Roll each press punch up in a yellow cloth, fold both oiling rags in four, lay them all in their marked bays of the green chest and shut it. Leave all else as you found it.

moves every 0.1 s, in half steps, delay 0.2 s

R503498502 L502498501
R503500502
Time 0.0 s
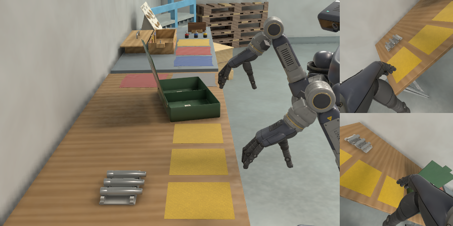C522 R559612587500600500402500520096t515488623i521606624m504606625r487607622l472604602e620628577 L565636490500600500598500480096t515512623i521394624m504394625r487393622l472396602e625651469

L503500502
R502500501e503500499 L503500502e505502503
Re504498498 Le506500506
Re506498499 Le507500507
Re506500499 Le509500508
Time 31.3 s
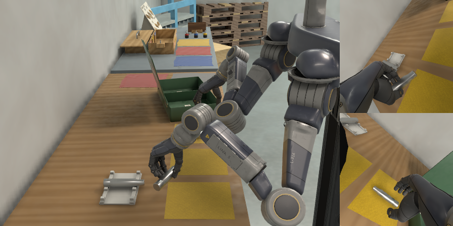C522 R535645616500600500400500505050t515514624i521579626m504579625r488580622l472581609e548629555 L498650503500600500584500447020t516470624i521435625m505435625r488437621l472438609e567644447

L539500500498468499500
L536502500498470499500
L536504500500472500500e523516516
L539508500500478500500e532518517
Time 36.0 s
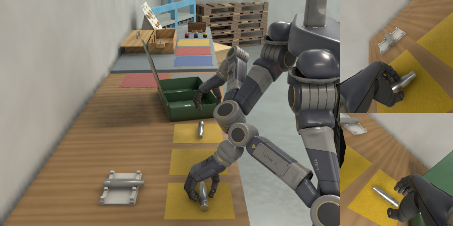C522 R535645616500600500400500505050t515514624i521579626m504579625r488580622l472581609e548629555 L520669501500600500600500490034t515478624i520428625m504429625r488429621l472427609e593645442

Ll501500500
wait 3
L503494499t500507500i501493500m500493500r500493500l500493500
L503486499
L502478501i500495500
L502470501
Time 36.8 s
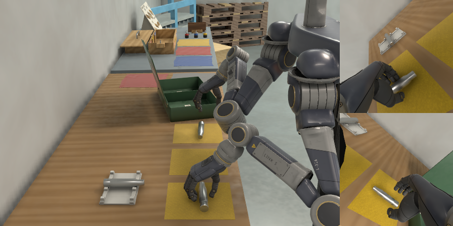C522 R535645616500600500400500505050t515514624i521579626m504579625r488580622l472581609e548629555 L521668501500600500600500490042t515481624i521425625m504425625r487425621l473422609e593646442

L502460501
L501452503
L495448504
L488446504500504500500
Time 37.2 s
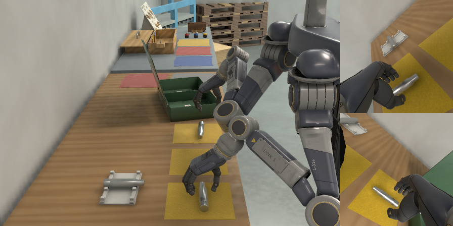C522 R535645616500600500400500505050t515514624i521579626m504579625r488580622l472581609e548629555 L520660501500600500600500490048t515485624i521422625m504422625r487422621l473419609e587648445

L479460506500516500500
L474476509497526501500
L469488510499532502500
L461492512500534500500
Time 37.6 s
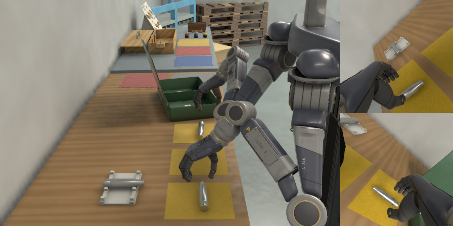C522 R535645616500600500400500505050t515514624i521579626m504579625r488580622l472581609e548629555 L517651502500600500598500482048t515485624i521422625m504422625r487422621l473419609e575646445

L458494513500534500500
L458496513502534501500
L458496513502534501500
L458496513502532501500
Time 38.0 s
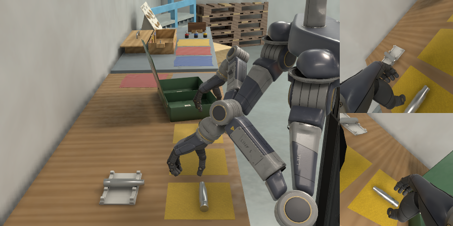C522 R535645616500600500400500505050t515514624i521579626m504579625r488580622l472581609e548629555 L508649505500600499591499458048t515485624i521422625m504422625r487422621l473419609e569641442

L459496514500532500500
L459496514500534500500e462470492
L458496513502534501500e462470496
L458496513502534501500e461474500
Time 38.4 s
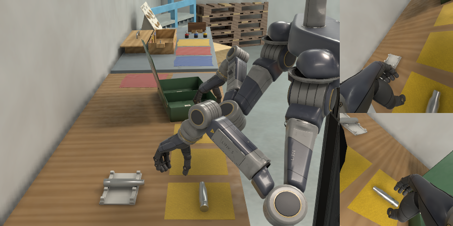C522 R535645616500600500400500505050t515514624i521579626m504579625r488580622l472581609e548629555 L498649508501600500577499436048t515485624i521422625m504422625r487422621l473419609e560635440

L459496514501534503500
L458496513499532502500
L457496514500532500500
L457496514502534501500
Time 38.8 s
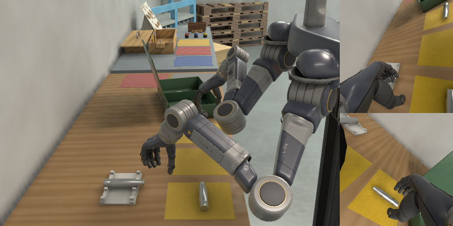C522 R535645616500600500400500505050t515514624i521579626m504579625r488580622l472581609e548629555 L488648510500600500557500418048t515485624i521422625m504422625r487422621l473419609e551629441

L458496513502534501500
L459496514500534500500
L459496514499534502500
L459496514501532503500
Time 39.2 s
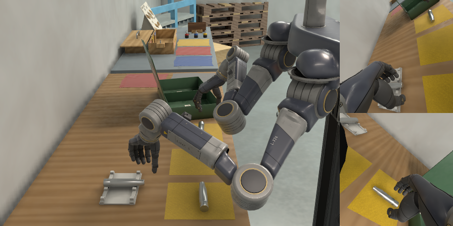C522 R535645616500600500400500505050t515514624i521579626m504579625r488580622l472581609e548629555 L478647513501600500535500406048t515485624i521422625m504422625r487422621l473419609e541623446

L463498512500532500500
L466500511500532500500
L472502510499530502500
L476506508499526502500
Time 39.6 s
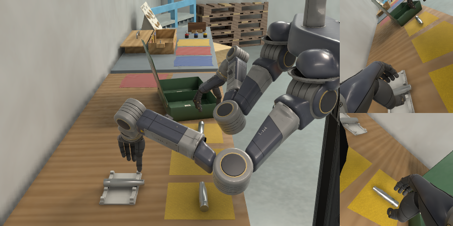C522 R535645616500600500400500505050t515514624i521579626m504579625r488580622l472581609e548629555 L469647516501600500510500400048t515485624i521422625m504422625r487422621l473419609e531617455

L473520508502516501500e475480534
L470536509e481490533
L477544506499500502500e488502528
L488546504e496510521
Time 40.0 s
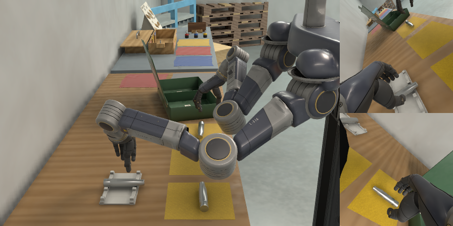C522 R535645616500600500400500505050t515514624i521579626m504579625r488580622l472581609e548629555 L462652518500600501494501400048t515485624i521422625m504422625r487422621l473419609e526613462

L494540501e498510513
L499534502
L502528501
L503524502
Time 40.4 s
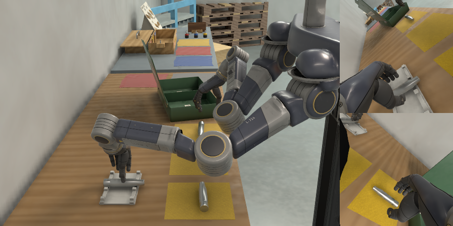C522 R535645616500600500400500505050t515514624i521579626m504579625r488580622l472581609e548629555 L459660518500600500494500400048t515485624i521422625m504422625r487422621l473419609e525615465

L502516501
L503510499
L503504499
hold
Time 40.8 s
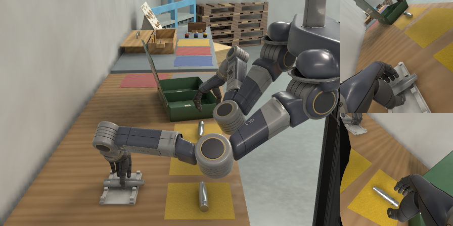C522 R535645616500600500400500505050t515514624i521579626m504579625r488580622l472581609e548629555 L459665519500600500494500400048t515485624i521422625m504422625r487422621l473419609e526617466

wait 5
L503496502
hold
L503498499
hold
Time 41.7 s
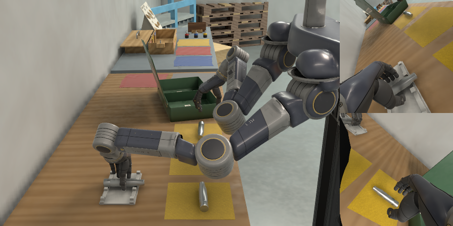C522 R535645616500600500400500505050t515514624i521579626m504579625r488580622l472581609e548629555 L460665519500600500494500400048t515485624i521422625m504422625r487422621l473419609e526617466

Lt500494500i500505500m500505500r500505500l500505500
hold
Li500505500m500505500r500505500l500504500
Lt500496500i500505500m500505500r500505500l500505500
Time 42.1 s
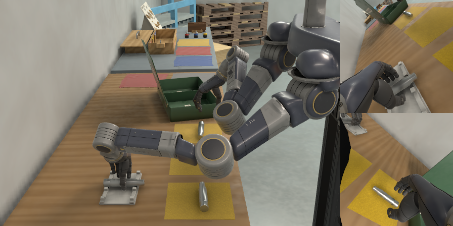C522 R535645616500600500400500505050t515514624i521579626m504579625r488580622l472581609e548629555 L460665518500600500494500400043t515482624i521425625m504424625r487424621l473422609e526617466

Lt500496500i500505500m500505500r500505500
Lt500496500i500505500m500505500r500505500l500505500
Lt500496500i500505500m500505500r500505500l500505500
Lt500496500i500505500m500505500r500505500l500505500
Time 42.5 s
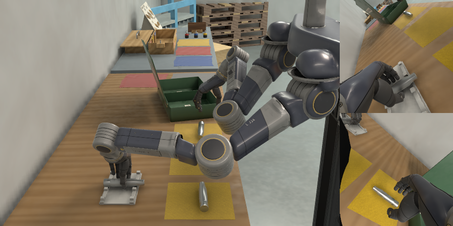C522 R535645616500600500400500505050t515514624i521579626m504579625r488580622l472581609e548629555 L460665518500600500494500400031t515477624i521431625m504431625r488431621l472428609e526617466

Lt499496500i500505500m500505500r500505500l500505500
Lt499500500i500505500m500505500r500505500l500505500
Lt500494498i500503499m500501499r500505500l500506500
Lt502480494i500509497m500503498r500502499l500504500
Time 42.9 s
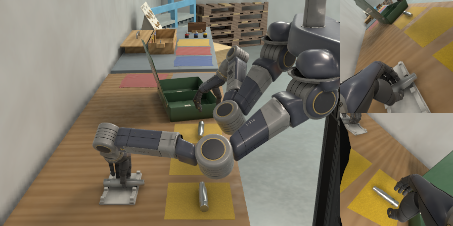C522 R535645616500600500400500505050t515514624i521579626m504579625r488580622l472581609e548629555 L460665519500600500494500400023t515474625i521436626m504436625r487436622l472434609e526617466

Lt503467488i500514495m500506497r500504499
Lt504466487i499516494m500508497r501505498
Li499517494m501509497l500501500
Lt503467487
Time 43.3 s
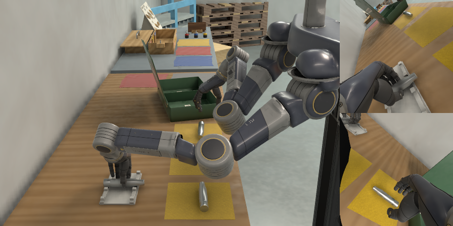C522 R535645616500600500400500505050t515514624i521579626m504579625r488580622l472581609e548629555 L460665518500600500494500400020t515472624i521437625m504436625r487437622l472439609e526617466

Li500518493
hold
hold
L503494502
L503488502
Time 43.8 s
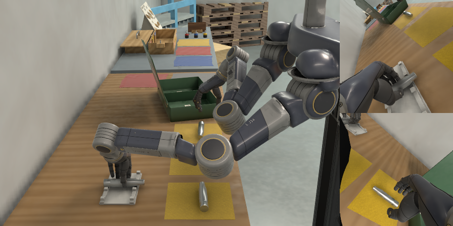C522 R535645616500600500400500505050t515514624i521579626m504579625r488580622l472581609e548629555 L459665518500600500494500400020t516472624i522437625m505437625r488437622l472440609e526617466

L502478501
L503470499
L504466501
L503462502
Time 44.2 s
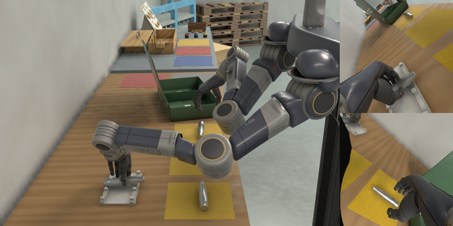C522 R535645616500600500400500505050t515514624i521579626m504579625r488580622l472581609e548629555 L460662518500600500494500400020t516471624i522436625m505436626r488438621l472440609e526616465

L502462501
L502468501
L502474501
L503476502
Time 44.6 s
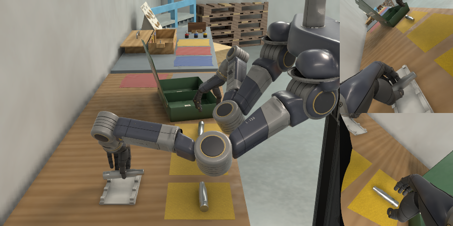C522 R535645616500600500400500505050t515514624i521579626m504579625r488580622l472581609e548629555 L460656518500600500494500400020t516471624i522436625m505436626r488438621l472440609e525614464

L503482502
L504486501
hold
Li498519493m500510496
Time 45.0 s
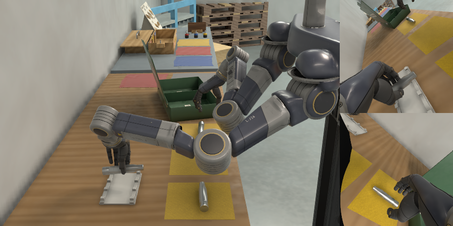C522 R535645616500600500400500505050t515514624i521579626m504579625r488580622l472581609e548629555 L460653519500600500494500400020t516471624i522436625m505436626r488438621l472440609e525612464

L502496501
hold
hold
R500500500 B499500500
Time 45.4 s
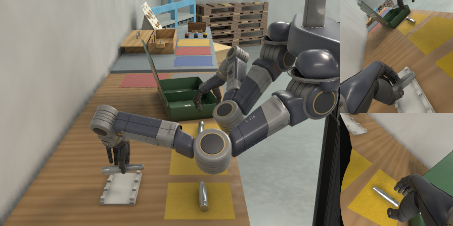C522 R535645616500600500400500505050t515514624i521579626m504579625r488580622l472581609e548629555 L459653519500600500494500400020t517471624i520436625m504437625r488439621l472440609e524612464

R497500501 B497499500
R494498498 B495499500
R491498499 B493499500
R487498498 B492498499
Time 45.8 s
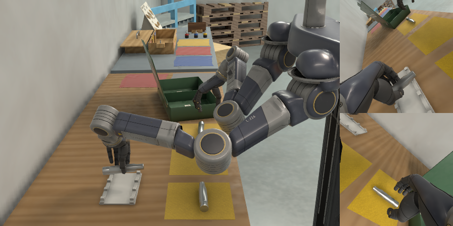C522 R535645616500600500400500505050t515514624i521579626m504579625r488580622l472581609e549629554 L460653519500600500494500400020t517471624i520436625m504437625r488439621l472440609e526612464

R481498497 B490497499
R478500497 B488497500
R476500496 B487497500
R477498494 B486497499
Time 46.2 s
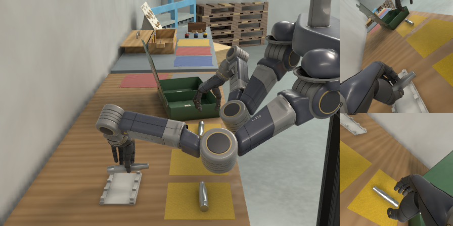C522 R535645616501600500400501505050t515514624i521579626m504579625r488580622l472581609e555629553 L466653520500600500494500400020t517471624i520436625m504437625r488439621l472440609e530612465

R474498495 Lt501468487r500502499 B486497499
R472500496 B485496499
R470500494e506490484 B485496500
R472500496 B485496500
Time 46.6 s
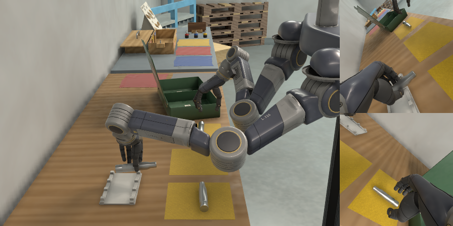C522 R535645616501600500400501506050t515514624i521579626m504579625r488580622l472581609e563628552 L471652521500600500494500400020t516471624i520436625m504437625r488439621l472440609e536612467

R473498494 B485497499
R473498494 B485497499
R474498495 B486497499
R476500496 B487497500
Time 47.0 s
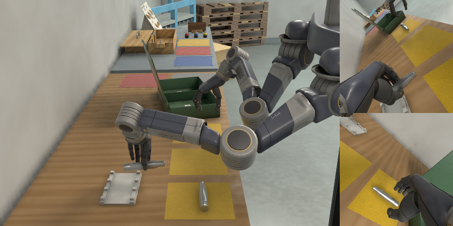C522 R535645616501600500400501506050t515514624i521579626m504579625r488580622l472581609e570626551 L478652523500600500494500400020t516471624i520436625m504437625r488439621l472440609e543612468

R481500497 B488497500
R482500498 B490497500
R485498497 B492498499
R489498498 B493499499
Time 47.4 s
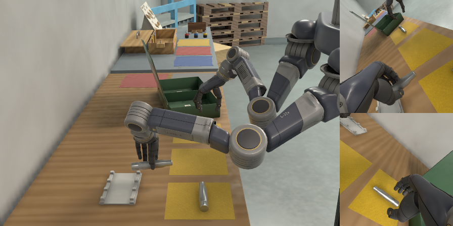C522 R535645616500600500400500506050t515514624i521579626m504579625r488580622l472581609e576626552 L483652524500600500493500400020t516471624i520436625m504437625r488439621l472440609e548612469

R493500500 Lt500468487m500510495r500502500 B495499500
R497500501 B497499500
hold
hold
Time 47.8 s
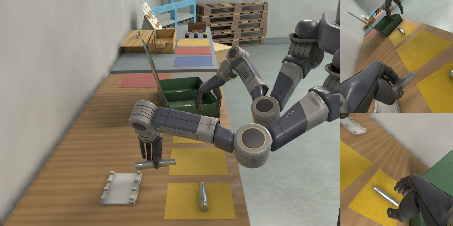C522 R536645617500600500400500506050t515514624i521579626m504579625r488580622l472581609e578626552 L486652524500600500493500400020t516471624i520436625m504437625r487439621l472440609e550612470

hold
R503498499
hold
hold
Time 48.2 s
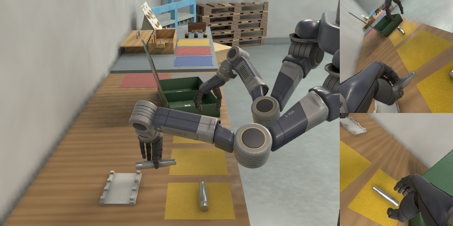C522 R535645617500600500400500506050t515514624i521579626m504579625r488580622l472581609e578626552 L485653524500600500493500400020t516471624i520436625m504437625r487438621l472440609e550612470

hold
Re501508506
Re510538524
Re520564542
Re525570553
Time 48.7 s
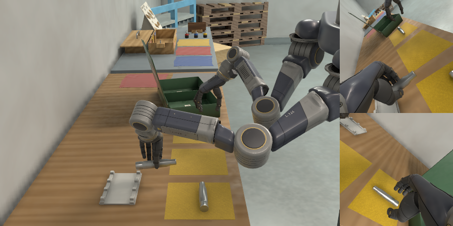C522 R535645616500600500400500506050t515514624i521579626m504579625r488580622l472581609e579629554 L486653524500600500493500400020t516471624i520436625m504437625r487438621l472440609e550612470

Re526566558
Re527558561
Re525550560
Re524544562
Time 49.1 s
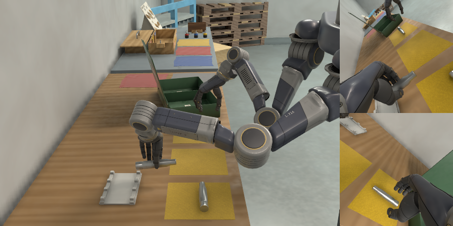C522 R535645616501600500400501506050t515514624i521579626m504579625r488580622l472581609e585644567 L486652524500600500493500400020t516471624i520436625m504437625r487438621l472440609e550612470

Re522538561
Re522532558
Re521526555
Re519522554
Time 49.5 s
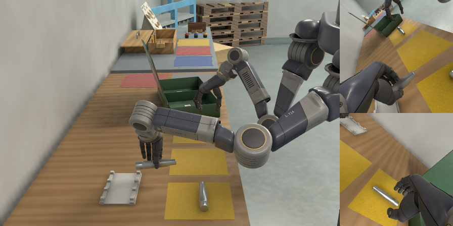C522 R535645616501600500400501506050t515514624i521579626m504579625r488580622l472581609e590652580 L486653524500600500493500400020t516471624i520436625m504437625r487438621l472440609e550612470

Re519518551
Re518514548
Re513510538
hold
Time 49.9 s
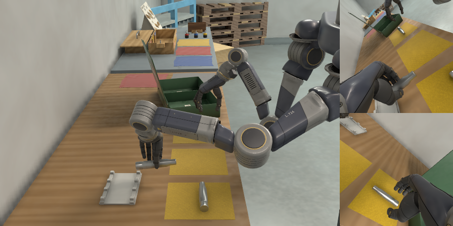C522 R535645616501600500400501506050t515514624i521579626m504579625r488580622l472581609e595656591 L486652525500600500493500400020t516471624i520436625m504437625r487438621l472440609e550612470

hold
hold
L507494504500496500500
L512494508500490500500
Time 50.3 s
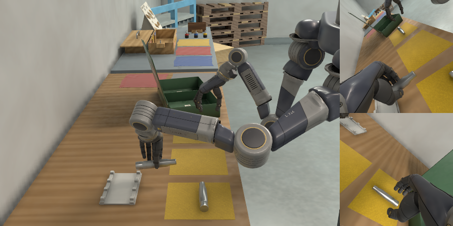C522 R535645616501600500400501506050t515514624i521579626m504579625r488580622l472581609e596657593 L486653525500600500493500400020t516471624i520436625m504437625r487438621l472440609e550612470

L517496511500484500500
L519496515499480502500t500469487m501511495r500503499
L523496520499474502500
L526496522500470500500
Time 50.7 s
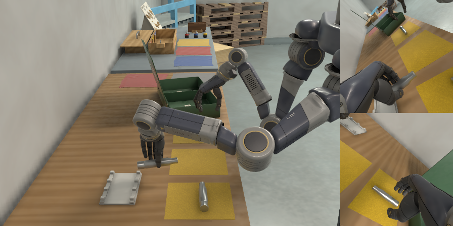C522 R535645616500600500400500506050t515514624i521579626m504579625r488580622l472581609e595657593 L488652526500600500502500400020t515471624i520436625m504437625r487438621l472440609e553616467

L529496524502468501500
L531496526500468500500
L531496526500468500500e517516485
L528496526500468500500e515512488
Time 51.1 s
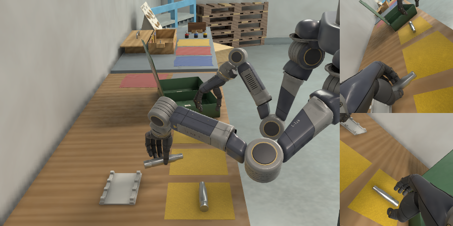C522 R535645616500600500400500506050t515514624i521579626m504579625r488580622l472581609e595657593 L493653531500600500525500403020t515471624i520436625m504437625r487439621l472440609e558622462

L528496526500468500500e513512492
L531496526500468500500
L529494524500466500500
L528494526500466500500
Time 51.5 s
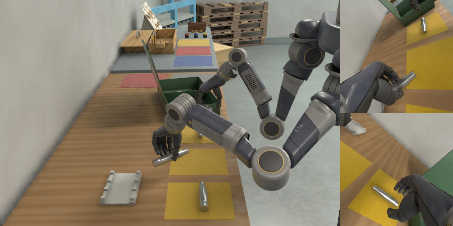C522 R535645616500600500400500506050t515514624i521579626m504579625r488580622l472581609e595657593 L499653537500600500548500412020t515471624i520436625m504437625r487439621l472440609e561625460

L530496527500468500500
L531498526500468500500
L529496524500466500500
L528496526500466500500
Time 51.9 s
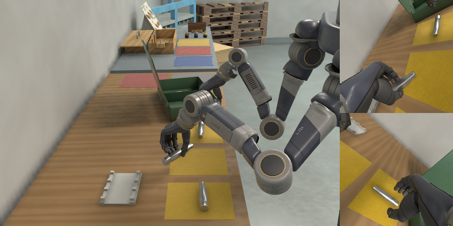C522 R535645617500600500400500506050t515514624i521579626m504579625r488580622l472581609e595657593 L505653543500600500568500427020t515471624i520436625m504437625r487439621l472440609e562628462

L530496527500468500500
L529496524499468502500e489502524
L526496522499468502500e487500527
L524498521500466500500e488502533
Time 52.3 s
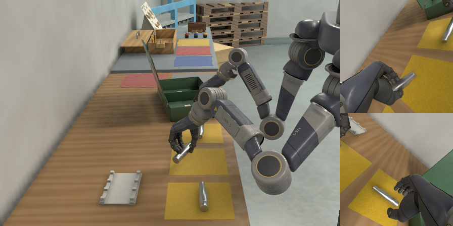C522 R535645617500600500400500506050t515514624i521579626m504579625r488580622l472581609e595657593 L511653548500600500584500446020t515471624i520436625m504437625r487439621l472440609e561630467

L523500520500466500500e488504535
L524502521500468500500e487502537
L531510526498472499500
L536518529498478499500
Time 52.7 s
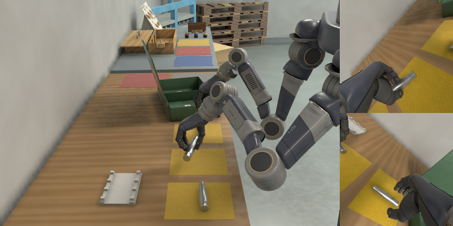C522 R535645617500600500400500506050t515514624i521579626m504579625r488580622l472581609e596657593 L516653553500600500595501469020t515471624i520436625m504437625r487439621l472440609e559631474

L533528527500482500500
L525534519499484502500
L517536511500490500500
L508530506
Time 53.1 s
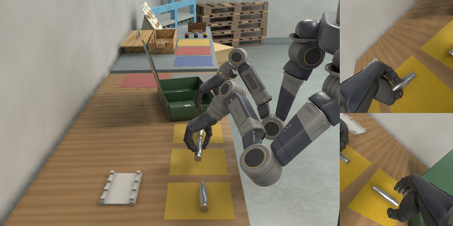C522 R535645617500600500400500506050t515514624i521579626m504579625r488580622l472581609e595657593 L522659559500600500599500485020t515471624i520436625m504437625r487439621l472440609e559634482

L502522501
L503514499
L503506499
L503498499
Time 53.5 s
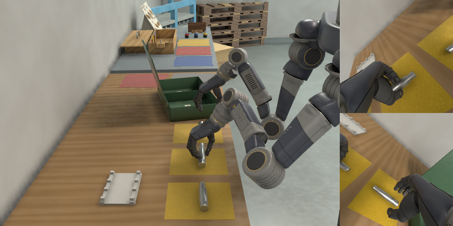C522 R535645617500600500400500506050t515514624i521579626m504579625r488580622l472581609e595657593 L524666560500600500599500488020t515471624i520436625m504437625r487439621l472440609e562637482

hold
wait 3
L501498498
hold
L503500499
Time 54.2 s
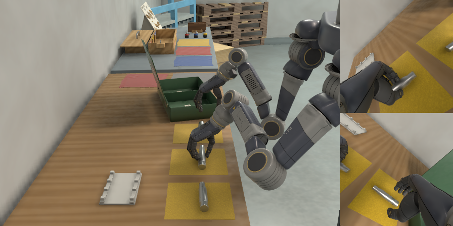C522 R535645617500600500400500506050t515514624i521579626m504579625r488580622l472581609e595657593 L524666560500600500599500488020t515471624i520436625m504437625r487439621l472440609e562637482

L503500499
L503502499
L501502498
L501502498
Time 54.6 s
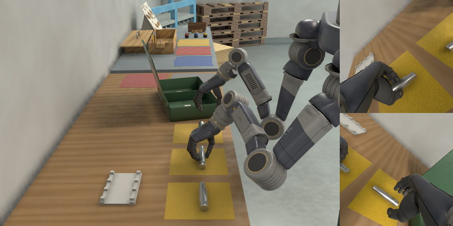C522 R535645617500600500400500506050t515514624i521579626m504579625r488580622l472581609e595657593 L524667560500600500599500488020t515471624i520436625m504437625r487439621l472440609e562637482

L501502498
Le497496498
L503500499
hold
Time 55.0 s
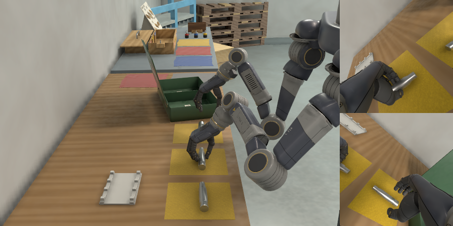C522 R535645617500600500400500506050t515514624i521579626m504579625r488580622l472581609e595657593 L523668560500600500599500488020t515471624i520436625m504437625r487439621l472440609e562637482

hold
L501502498t500484495i501510497m500506498r500501500
Lt500501500i500501500m500501500r500501500
Lt500501500i500498500m500498500r500498500l500498500
Lt499502500i499497500m500497500r500497500l500497500
Lt499502500i499496500m500496500r500495500l500495500
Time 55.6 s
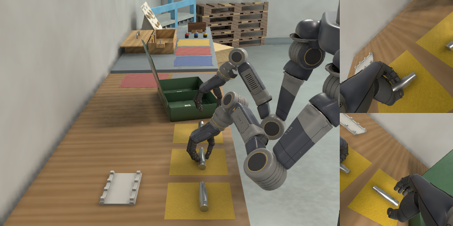C522 R536645617500600500400500506050t515514624i521579626m504579625r488580622l472581609e595657593 L523668560500600500599500488023t516474625i520436626m504437625r487439621l472440609e562637481

Lt499506500i500493500m500492500r500491500l500488500
Lm500494500l500490500
Lt500503500i501497500r500495500l500492500
hold
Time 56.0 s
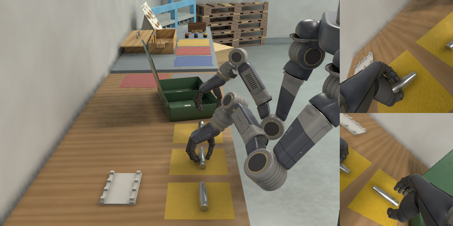C522 R535645617500600500400500506050t515514624i521579626m504579625r488580622l472581609e595657593 L523668560500600500599500488033t515478625i520430626m504430625r487431621l472430609e562637481

Lt500499500
Lr500499501
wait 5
L501500498
hold
hold
hold
L503496499t500502500i500498500m500498500r500498500l501498500
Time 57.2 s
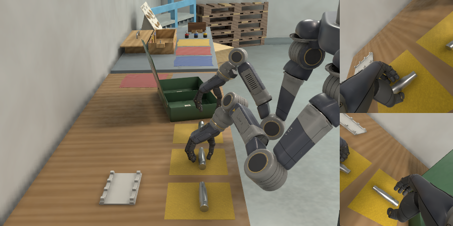C522 R535645617500600500400500506050t515514624i521579626m504579625r488580622l472581609e595657593 L523668560500600500599500488036t515479625i521428626m504428625r487427622l472425609e562637481

L503492499
L502486501m500498500
L502482501
L501476498
L501472498
